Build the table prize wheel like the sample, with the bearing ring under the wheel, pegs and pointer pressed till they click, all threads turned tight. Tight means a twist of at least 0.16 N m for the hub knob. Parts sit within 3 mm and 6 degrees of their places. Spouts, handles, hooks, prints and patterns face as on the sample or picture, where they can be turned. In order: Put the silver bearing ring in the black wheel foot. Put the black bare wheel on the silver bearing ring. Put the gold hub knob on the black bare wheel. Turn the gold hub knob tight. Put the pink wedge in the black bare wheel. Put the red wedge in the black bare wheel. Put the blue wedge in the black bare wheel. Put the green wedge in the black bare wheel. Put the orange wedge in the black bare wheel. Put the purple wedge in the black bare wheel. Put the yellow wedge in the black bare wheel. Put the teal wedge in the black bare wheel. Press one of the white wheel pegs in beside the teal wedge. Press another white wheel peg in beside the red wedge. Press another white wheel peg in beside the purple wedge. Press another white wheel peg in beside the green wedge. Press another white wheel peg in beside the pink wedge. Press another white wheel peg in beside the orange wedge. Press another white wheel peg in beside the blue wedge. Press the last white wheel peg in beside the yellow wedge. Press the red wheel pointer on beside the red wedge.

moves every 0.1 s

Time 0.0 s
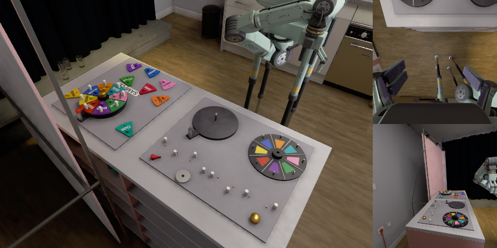C546 R619649478500600500420500560120e553632522

hold
R500497500
R500490500e500491500
R500482500e500482500
R500478500e499477500
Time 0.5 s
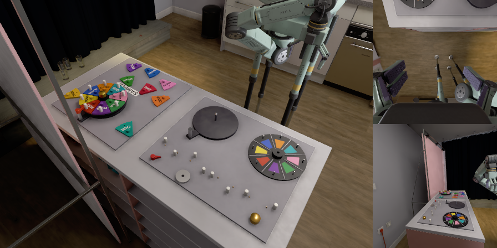C546 R619644478500600500420500560120e553628522

R500481500e499480500
R500488500e499486500
hold
R500499500
hold
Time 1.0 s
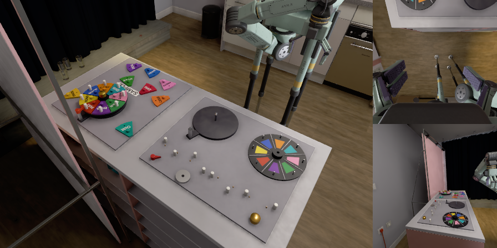C546 R619640478500600500420500560120e553622522

hold
hold
B502500500
B510501500
B522502500
B535503500
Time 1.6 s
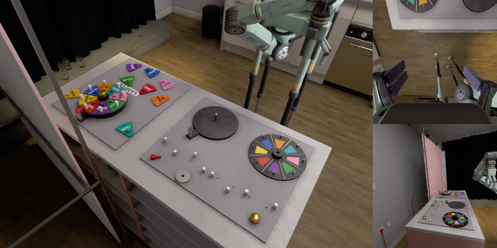C546 R617639475500600500420500560120e551622519

B547504500
B556506500
B562506500
B566506500
B565506500
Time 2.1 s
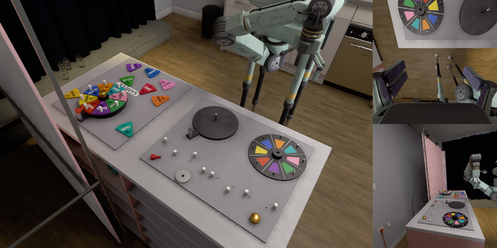C546 R601640450500600500420500560120e535622494

B562506500
B554505500
B547504500
B535503500
B523502500
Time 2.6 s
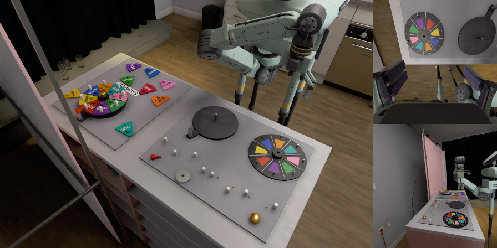C546 R586640426500600500420500560120e521622470

B510501500
hold
hold
hold
hold
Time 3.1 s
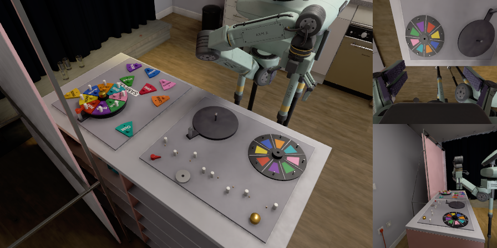C546 R586640424500600500420500560120e520622468

hold
hold
R490505496
R479511491500500500460
R467517485500500500460e485515509
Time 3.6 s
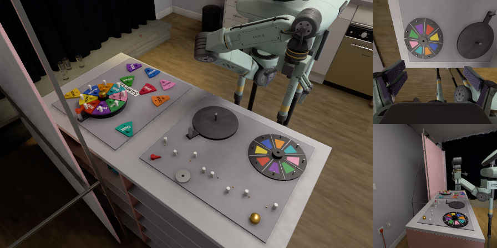C546 R581642422500600500420500560120e517625469

R459521482500500500460e483518512
R455524480500500500460e482521512
R454525480500500500460e483522510
R455524480e487513515
R455524480e490507517
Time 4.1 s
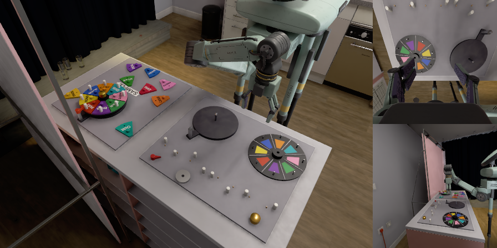C546 R559654412501600501420500560084e509634475

R454524480e491511512
R454524479e492510511
R455524479e495504510
R454523480e495506506
R454524480e495512500
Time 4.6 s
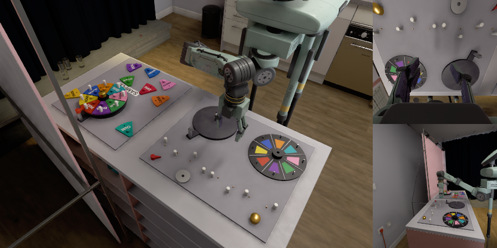C546 R535667401501600501420500560070e505638480

R453525479
R455524479
R456523479
R456524479e499512490
R457525480
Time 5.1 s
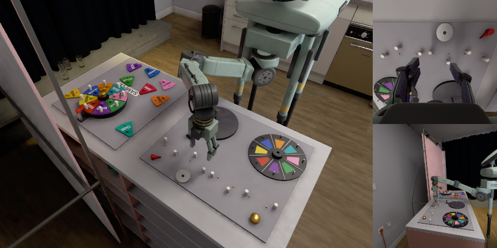C546 R511680390501600501420500560070e503647475

R462524483
R470521486
R480519490
R489516494499500501500
R495510497
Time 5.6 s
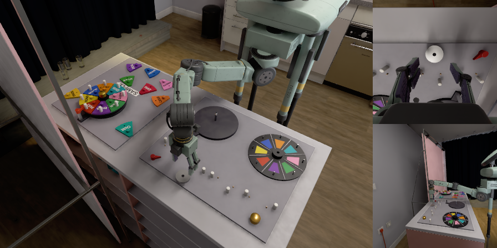C546 R496691384501600501420500560070e503653471

hold
hold
hold
hold
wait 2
R499506498
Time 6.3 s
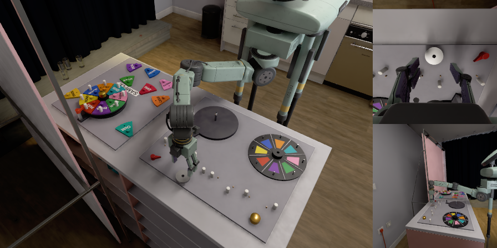C546 R496692383500600500420500560070e503654471

R498512496
R498516495e500505498
R499517496
R500520497
R500522499
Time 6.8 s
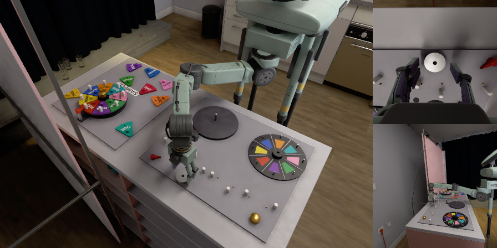C546 R495701381500600500420500560070e502657470

R500519500
R500513500
R500507500
hold
hold
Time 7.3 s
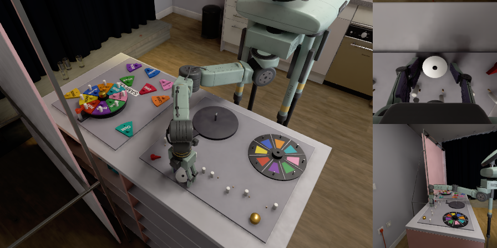C546 R495706381500600500420500560070e502661470

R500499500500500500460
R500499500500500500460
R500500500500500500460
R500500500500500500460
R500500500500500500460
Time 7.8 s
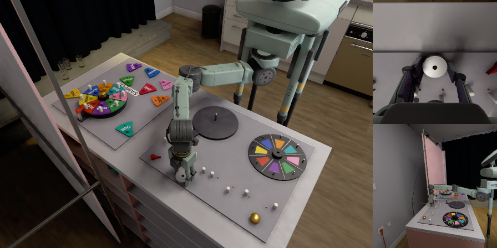C546 R495706381500600500420500560055e502661470

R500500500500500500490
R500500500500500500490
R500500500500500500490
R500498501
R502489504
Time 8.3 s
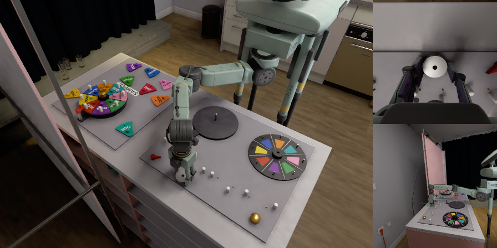C546 R495706382500600500420500560054e502661470

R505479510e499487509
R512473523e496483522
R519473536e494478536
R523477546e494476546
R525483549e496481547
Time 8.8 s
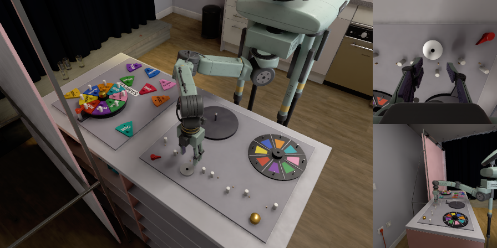C546 R504693398499600499420500560053e499651485

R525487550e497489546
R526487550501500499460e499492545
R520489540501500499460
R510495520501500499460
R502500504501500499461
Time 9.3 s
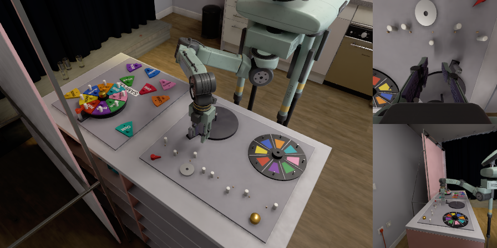C546 R513688417499600499420500560028e498647504

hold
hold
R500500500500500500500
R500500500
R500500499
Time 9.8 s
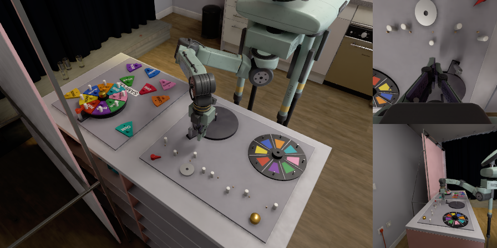C546 R512688416499600500420500560000e498647504

R496500491500501500500
R490502480500502499540
R483504466500504499540
R477505456500505500540e503501459
R477507454500505501540e505501457
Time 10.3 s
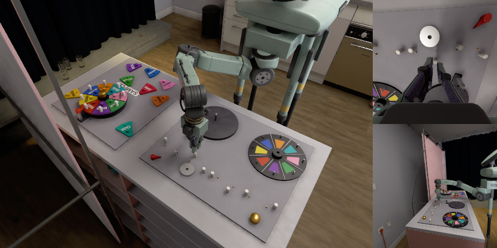C546 R505690401501600500424500565014e499648491

R479509458499504501540e506503462
R485512470499503501540e505504473
R490514482499502501540
R495510492499501501534
R498504497
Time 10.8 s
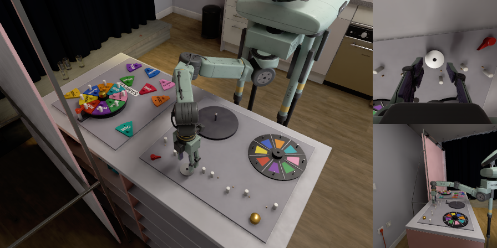C546 R499695389500600500427500568059e501650479

hold
R500501500500500500500
hold
R500500500
hold
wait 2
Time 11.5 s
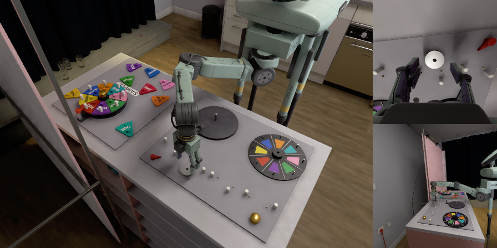C546 R499695389500600500427500568070e501651478

R500507500
R500514499
R500520499
R500521500
R500518501
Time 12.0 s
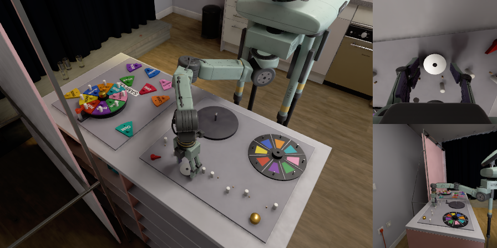C546 R499704389500600500427500568070e500655479

R500513500
R500506500
hold
hold
R500500500500500500460
R500500500500500500460
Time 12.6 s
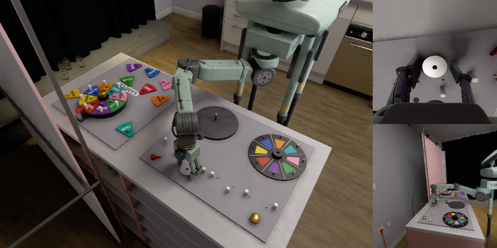C546 R499706389500600500427500568069e499657479

R500500500500500500460
R500500500500500500460
R500500500500500500460
R500500500500500500490
R500500500500500500490
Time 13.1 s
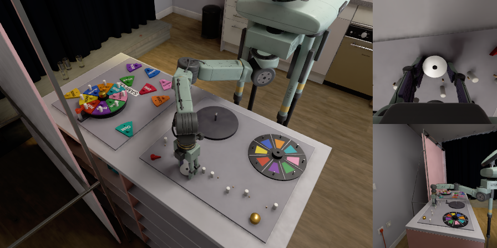C546 R499706389500600500427500568053e499657479

R500500500500500500490
R501498500
R501490501e501493501
R502479504e502486503
R507471516e501482513
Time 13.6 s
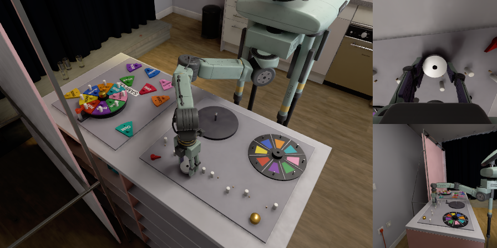C546 R500700391500600500427500568053e500654480

R514468527
R519474537
R522480543
R523487546e498492541
R523490547e500493541
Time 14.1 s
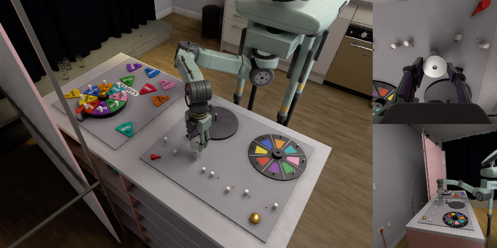C546 R510689411499600499427500568053e499648497

R523491547e502495541
R524491547e503498541
R524491547e505497540
R524491547e507498540
R523492546e509499539
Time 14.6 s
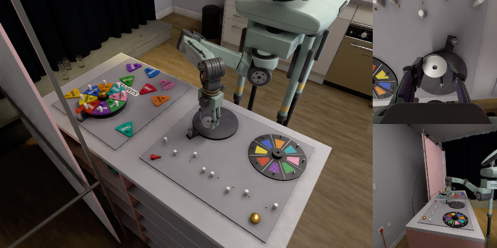C546 R522684436499600499427500568053e500645519

R523493546e510502539
R520495541e510503534
R517499534e513497532
R512505523e515489527
R508508514e511492518
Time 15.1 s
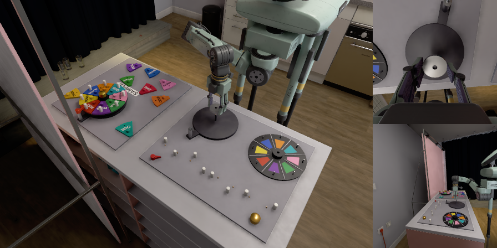C546 R531684454499600500427500568053e507644538

R504507507
hold
hold
hold
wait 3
R500503499
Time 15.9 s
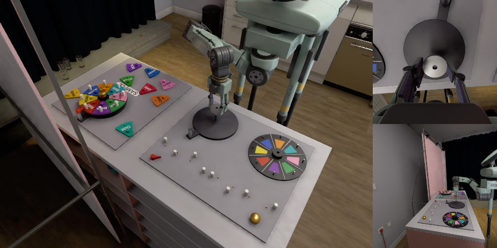C546 R531686455500600500427500568053e508644540

R499506498
R499507498
R500508498
R500509499
R500510499
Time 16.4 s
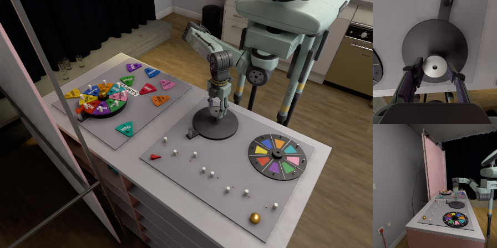C546 R531690454500600500427500568053e507646539

R500511500
R500510500
R500506500
hold
hold
hold
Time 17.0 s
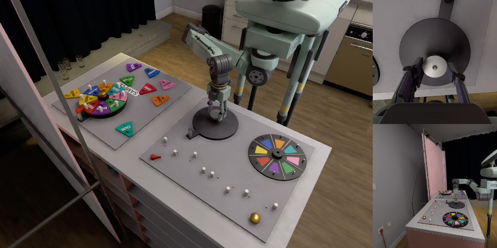C546 R531693454500600500427500568053e506648539

R500506500
R500512500
R500515500
R500515500e500503501
R500513500
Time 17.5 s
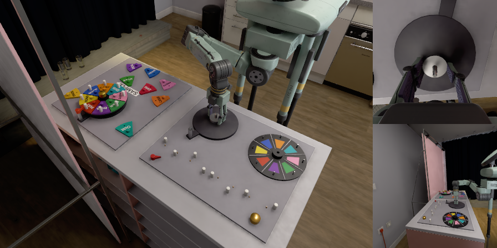C546 R531700454500600500427500568053e506650540

R500509500500500500513
R500504500
hold
hold
R500498500
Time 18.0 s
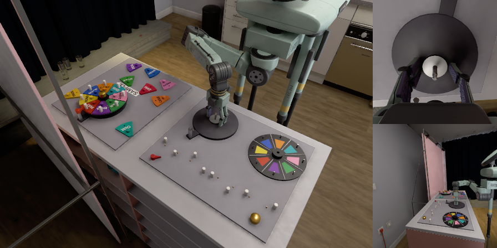C546 R531702454500600500427500568066e506651540

R501488500
R502476498
R509465492
R519461484500500500492
R530471476e499468465
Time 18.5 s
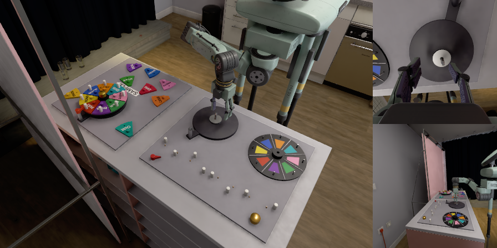C546 R537686449500600499427500568063e506643534

R538484469e498470454
R542497466e491486443
R544504464e487502433
R543507465e490508431
R544507464e495510428
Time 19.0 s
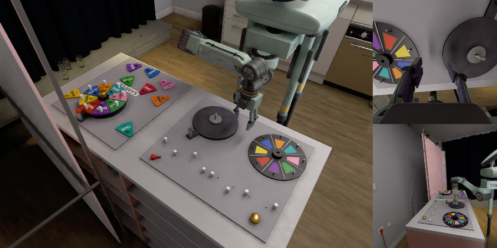C546 R559686431499600500427499568058e502637504

R544507464e504503432
R543507465e510503435
R543507466e514506437
R543508465e519503441
R537509469e520503452
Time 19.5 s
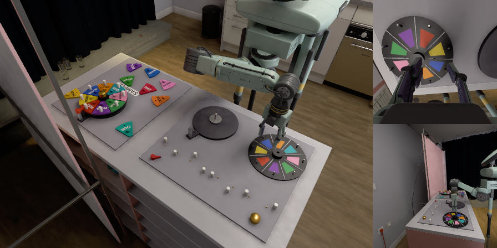C546 R582690413499600500427499568058e509638469

R531510474e517513457
R521513482e510517469
R512514489e505511483
R505509496
R501503499
